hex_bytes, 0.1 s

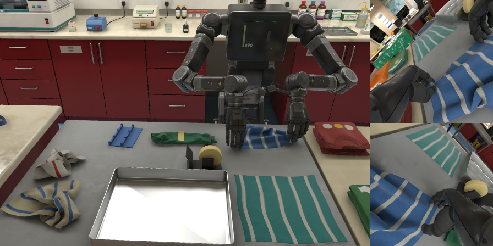R 209 695 1061, -1 97 25, 2 25 -97, 59, tips 15 10 124, 21 83 126, 4 85 125, -13 84 121, -28 86 109. L 423 688 1064, -1 100 -4, 11 4 99, 0, tips 20 -48 121, 23 -60 127, 4 -53 124, -13 -49 122, -27 -51 110. Base. Camera 1520, 0 51 86, 100 0 0

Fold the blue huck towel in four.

7F986D7E480080080058E80080080080680C7F88008008008008008008008008007F778080F80E802801FFF800800800800800800800800800800800800800800800800800800
